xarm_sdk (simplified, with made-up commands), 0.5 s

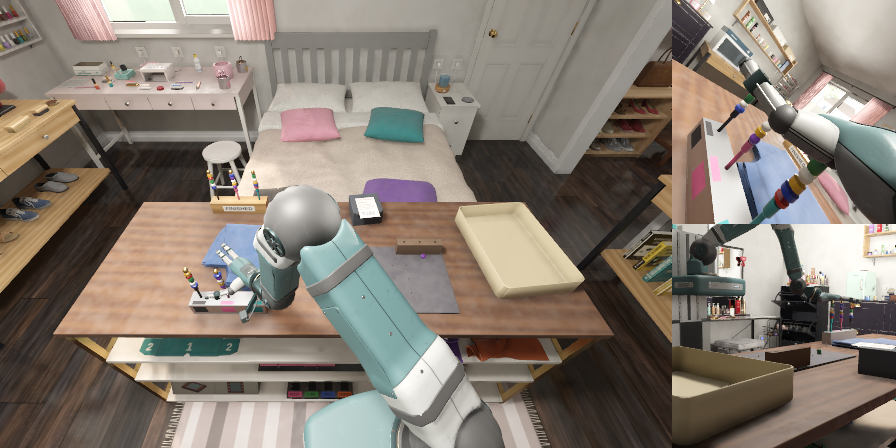R 523 372 948, 38 28 -88, 71 52 47, 90, tips 117 43 38, 27 142 98, 4 153 102. Base. Head -8 47. Camera -7 162 1680, 69 -10 -71, -14 -99 0
arm.set_servo_cartesian([522.7, 372.4, 948.0, 151.9, -0.1, 126.2])
arm.set_gripper_position(796)
arm.move_thumb(117.5, 42.8, 38.0)
arm.move_index(26.5, 142.5, 98.3)
arm.move_middle(4.3, 153.0, 102.1)
base.move(0.0, 0.0, 0.0)
head.move(-8.0, 46.5)

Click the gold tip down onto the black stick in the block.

arm.set_servo_cartesian([522.3, 372.9, 947.7, 151.9, 0.1, 126.4])
arm.set_gripper_position(793)
arm.move_thumb(117.6, 43.2, 37.7)
arm.move_middle(4.4, 153.0, 102.1)
